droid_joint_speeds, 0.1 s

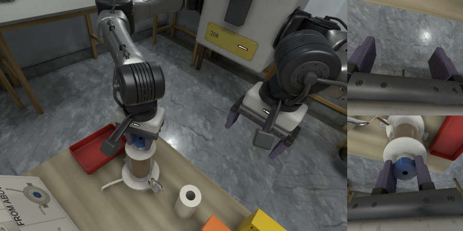R joints 88 3 -87 69 87 -92 -141, 574 64 187, 0 0 -100, 45 -89 0, 35. L joints 97 58 -84 120 99 -99 63, 438 265 278, 0 0 -100, 0 -100 0, 94. Torso joints 308. Camera 761 279 581, -57 -39 -72, -66 74 12

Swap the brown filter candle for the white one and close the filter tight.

[0.00, 0.00, 0.01, 0.00, -0.01, 0.00, -0.22, 0.49, 0.00, 0.00, 0.00, 0.00, 0.00, 0.00, 0.00, 0.00, 0.000]
